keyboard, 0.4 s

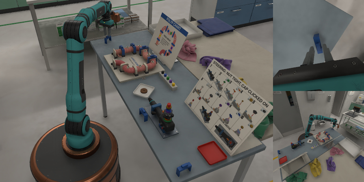R -236 927 1860, 0 100 -1, -86 0 51, 28. Base. Camera 1848, 0 63 78, 100 0 0

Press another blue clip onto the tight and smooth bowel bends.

> f6
